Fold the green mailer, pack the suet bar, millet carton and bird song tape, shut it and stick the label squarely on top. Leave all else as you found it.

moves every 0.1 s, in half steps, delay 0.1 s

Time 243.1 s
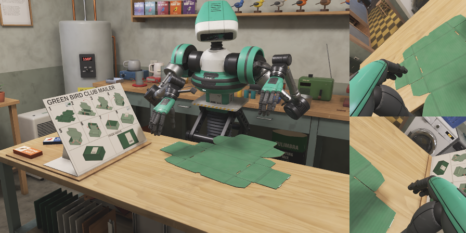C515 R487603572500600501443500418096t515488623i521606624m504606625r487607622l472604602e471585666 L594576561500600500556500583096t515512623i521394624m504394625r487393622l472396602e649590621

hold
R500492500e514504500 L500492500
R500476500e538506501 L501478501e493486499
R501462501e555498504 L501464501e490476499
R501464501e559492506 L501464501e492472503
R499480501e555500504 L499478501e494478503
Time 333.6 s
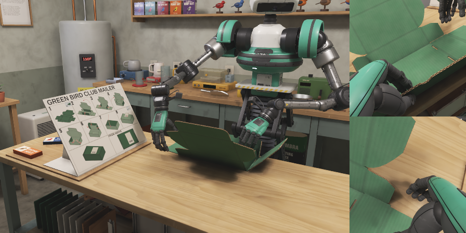C515 R493612561544588518451541423078t515500624i521593625m504593625r488594622l472595607e514550649 L572617559468594511564512576000t516461623i521447625m505448625r487449621l473449609e687572590

hold
hold
R521506490
R544512482 L501506499
R555512482499498499500
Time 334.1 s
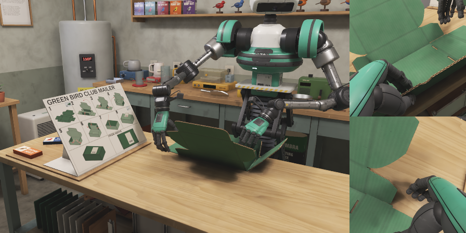C515 R497614559544588518451541423078t515500624i521593625m504593625r488594622l472595607e515551649 L572617559468594511564512576000t516461623i521447625m505448625r487449621l473449609e687572590

R550504490
R542492509
R537480523
R535472527 L501506501
R541470521
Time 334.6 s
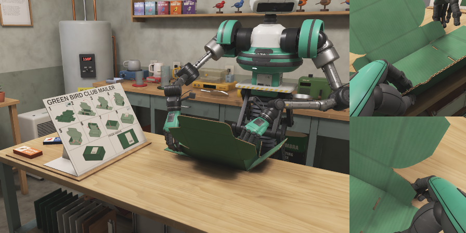C515 R508611562544588518451540423078t515500624i521594625m504593625r488594622l472595607e515554655 L572617559468594511564512576000t516461623i521447625m505448625r487449621l473449609e687572590

R547470510
R551474500i501498501e496498504
R552482487
R551490480i501497501
R548498472
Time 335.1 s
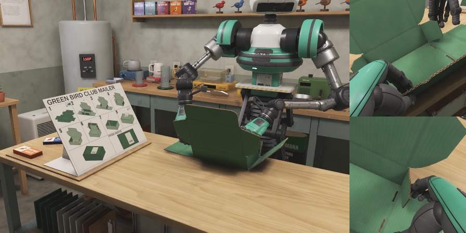C515 R521606561544588518451540423078t515500624i521594626m504593625r488594622l472595607e515555656 L572617559468594511563513576000t516461623i521447625m505448625r487450621l473449609e687572590

R541504465 L501506501
R533512462 Lt501476489m500508496r501503499
R523516463
R514512477i501500500
R503504494i501501499
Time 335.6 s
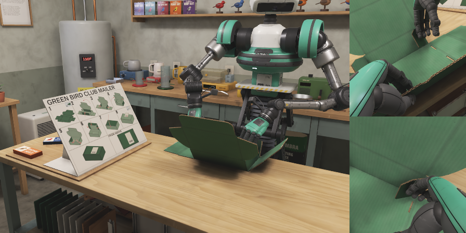C515 R529608553545588518452541423077t515500624i521591626m504593625r488594622l472595607e520556648 L572617559468594511563513576000t516461623i521447625m504448625r488450621l473449609e687572590

R489492517
R476484535i501502499
R466484540
R460490537i500502500
R455498531
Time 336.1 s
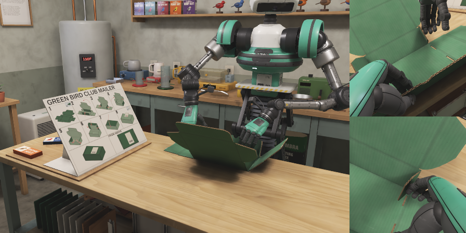C515 R523605560544588518451540422078t515500624i522593625m504593625r488594622l472595607e515555655 L572617559468594511563513576000t516461623i521447625m504448625r488450621l473449609e687572590

R450504527i499500500
R448502530
R446496537
R445490544
R449490542
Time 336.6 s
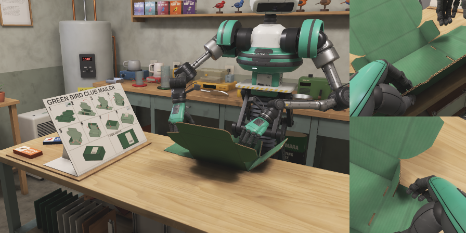C515 R509605569545588518452540422078t515500624i521593625m504593625r488594622l472595607e511554664 L572617559468594511563513576000t516461623i521447625m504448625r488450621l473449609e687572590

R469494528
hold
R500500500
hold
R500500503497498503500
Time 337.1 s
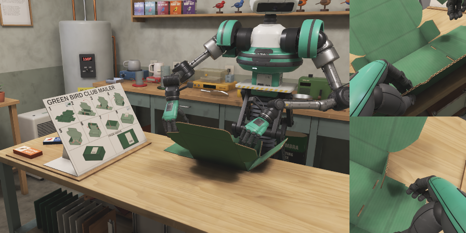C515 R505604573545588518452540422078t515500624i521593625m504593625r488594622l472595607e510553667 L572617559468594511563513576000t516461623i521447625m504448625r488450621l473449609e687572590

R503506517479486513500e490498552
R506512534458474523500
R511514545448466527500
R513512547445464530500
R513514544445468530500
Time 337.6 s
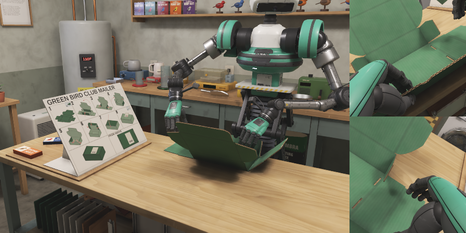C515 R506607580524597494467502406078t515500624i521593625m504593625r488594622l472595607e508551690 L572617559468594511563513576000t516461623i521447625m504448625r488450621l473449609e687572590

R517516542443472528500
R523514540441478528500
R530514538439484527500
R540512531441490523500
R547512524443496520500 Lt501477490m500509496r501504498
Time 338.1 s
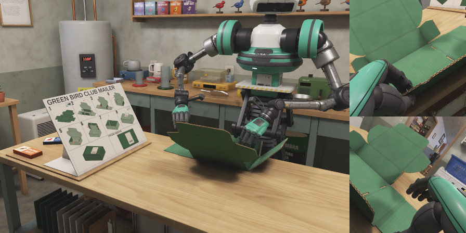C515 R512610588505585448491448415078t515500624i521593625m504593625r488594622l472595607e515549710 L572617559468594511563513576000t516461623i521447625m504448625r488450621l473449609e687572590

R549512513450500516500
R551510500460502511500
R548506483473502507500
R541502470484500504500e527536482
R523498460493494501500
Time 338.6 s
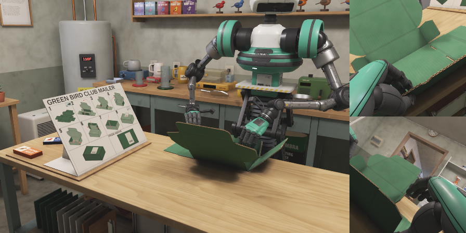C515 R525611586498565424498424435078t515500624i521593625m504593625r488594622l472595607e529562713 L572617559468594511564513576000t515461623i521447625m503448625r488450621l473449609e687572590

R503492452497490500500
R492486446500484500500
R494484443501480499500 Lt500477490i499512495r500503499
R503484443501480499500
R514486446500480500500t500502500
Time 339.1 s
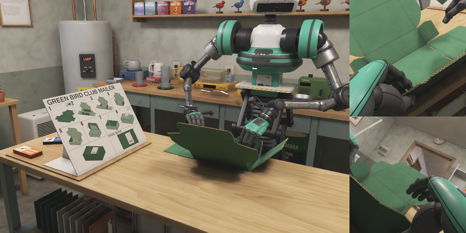C515 R525608572509564424507423436079t515499624i521593625m504593625r488594622l472595607e518560699 L572617559468594511563513576000t515461623i521447625m503448625r488450621l473449609e687572590

R530488451500478500500t500503501
R540492458500478500500
R548498469500480500500
R554502477500482500500
R554504489500484500500
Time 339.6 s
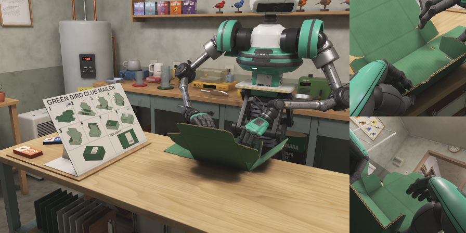C515 R536606562522564427518423438078t514500625i521593625m504593625r488594622l472595607e513558686 L572617559468594511563513576000t515461623i521447625m503448625r488450621l473449609e687572590

R547506496500488500500t501502500
R528504500t502502500
R508500500
R480496500499504499500 Lm502509495
R459494501500510500500t502500500
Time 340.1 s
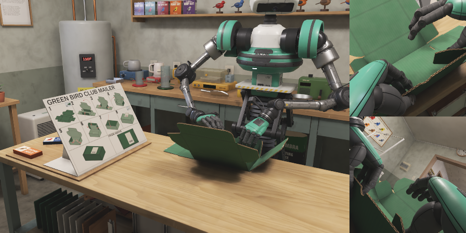C515 R541607562525564427521423440076t515502625i521593625m504593625r488594622l472595607e513558684 L572617559468594511563513576000t515461623i521447625m503448625r488450621l473449609e687572590

R450494507500514500500
R450496516500516500500t501499499
R456500524500516500500t501498499
R459502532500518500500t500498500
R462502541500514500500
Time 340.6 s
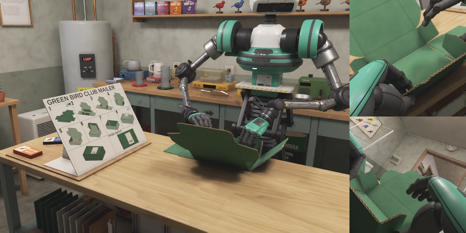C515 R528606567515564425512423437077t516501624i521593625m504593625r488594622l472595607e514558692 L572617559468594511563513576000t515461624i521447625m504448625r488450621l473449609e687572590

R465500549500512500500
R465498555500508500500t499500500
R470498555500506500500
R482498535
hold
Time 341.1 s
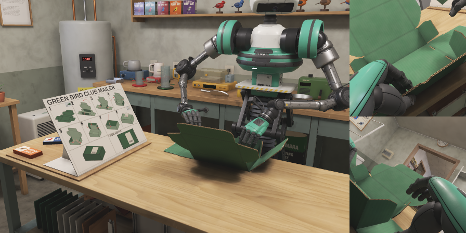C515 R521606579510564424508423436078t515500624i521593625m504593625r488594622l472595607e515554704 L572617559468594511563513576000t515461623i521447625m504448625r488450621l473449609e687572590

R499500499
hold
R497502506499502499500
R483508537493516499500 L500496497506500494500
R469514571487530499500 L497486494511500492500
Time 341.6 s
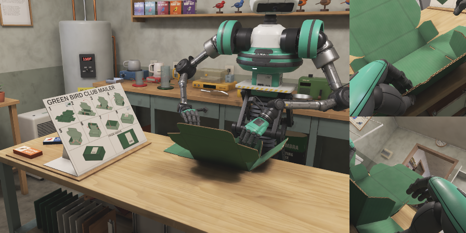C515 R519606582507563422505422438078t515500624i521593625m504593625r488594622l472595607e516554706 L572617558469594512563511577000t515461624i521447625m504448625r488450621l473449609e686572589

R463518579483530500500 L494474492516500490500
R466520565484524501500e531504537 L494466489520500489500
R473522541487512501500e514504511 L492458483525500483500
R479520521489502500500 L489458480528502480500
R482514493 L492472486520502486500
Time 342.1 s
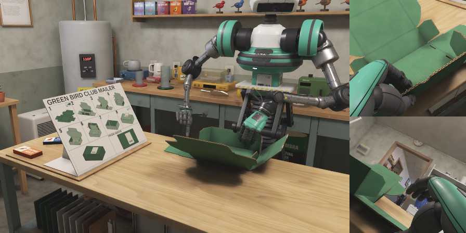C515 R511611596494552415496415448078t515500624i521593625m504593625r488594622l472595607e523556714 L571607556481593530563489577000t515461623i521447625m504448625r488450621l473449609e678569580

R483506472497498500500 L496488496
R484498462500496500500
R486498463
R484500465501496501500
R484498465 L501504501499500501500
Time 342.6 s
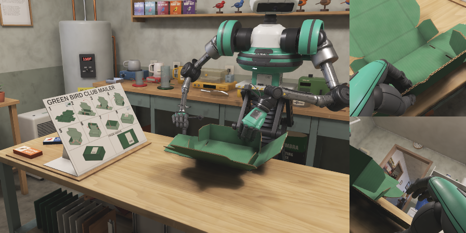C515 R507612588496551414497414449078t515500624i521593625m504593625r488594622l472595607e521559706 L570606555483593533563484576000t515461623i521447625m504449625r488451621l473449609e676569579

R490486476501494501500 L506518506490500507500
R500476489501492499500 L508532511479500513500
R504470496503490500500 L511538517475498517500
R506468497503490500500 L510536518475498517500
R508464494506490500500 L508532514480500514500
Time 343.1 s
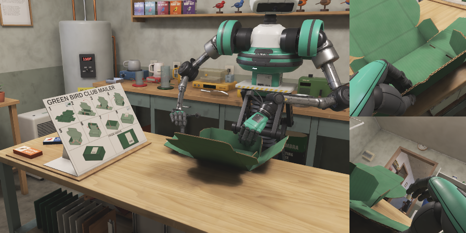C515 R506606584502553415501415447078t515500624i521593625m504593625r488594622l472595607e517556705 L572613558473595517563504577000t515461623i521447625m504449625r488451621l473449609e684571586

R513460487506490500500 L504526510486500508500i498513494m501509495
R518452482506490500500t501501500 L503518506493500504500
R524450479506488500500 L503514503
R533450473507488501500t501502500 L503510500
R538452468507488501500t500503501
